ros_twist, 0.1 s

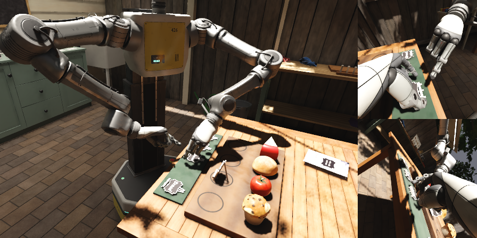R 452 -176 785, 45 33 -83, 2 93 37, 0, tips 27 85 103, 30 114 134, 5 43 70, -11 40 64. L 478 -90 780, -34 -24 -91, -59 80 1, 41, tips 12 -12 134, 16 -90 136, 7 -47 80, -11 -44 71. Base. Camera 1065 -548 1286, -74 51 -44, 55 84 4

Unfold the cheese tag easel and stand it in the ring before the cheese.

right_twist: {linear: {x: 0.000, y: 0.000, z: 0.000}, angular: {x: 0.00, y: 0.00, z: 0.00}}
right_gripper: {position: 0.000}
right_thumb: {thumb_x: 0.000, thumb_y: 0.000, thumb_z: 0.000}
right_index: {index_x: 0.000, index_y: 0.000, index_z: 0.000}
right_middle: {middle_x: 0.000, middle_y: 0.000, middle_z: 0.000}
right_ring: {ring_x: 0.000, ring_y: 0.000, ring_z: 0.000}
left_twist: {linear: {x: 0.000, y: 0.000, z: 0.000}, angular: {x: 0.00, y: 0.00, z: 0.00}}
left_gripper: {position: 0.041}
left_thumb: {thumb_x: 0.000, thumb_y: 0.000, thumb_z: 0.000}
left_index: {index_x: 0.000, index_y: 0.000, index_z: 0.000}
left_middle: {middle_x: 0.000, middle_y: 0.000, middle_z: 0.000}
left_ring: {ring_x: 0.000, ring_y: 0.000, ring_z: 0.000}
cmd_vel: {linear: {x: 0.000, y: 0.000}, angular: {z: 0.00}}
